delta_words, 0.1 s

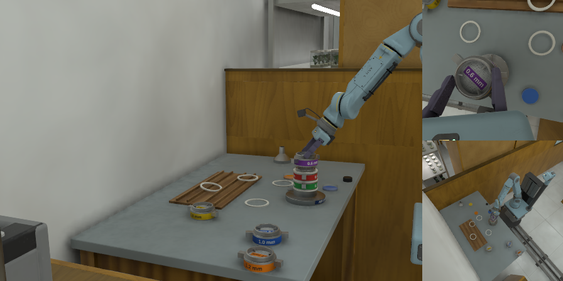R 308 342 1537, -64 77 8, 12 0 99, 63. Base. Camera 505, 0 19 98, 100 2 0

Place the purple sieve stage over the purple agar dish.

R down 9 close 14 B500500500
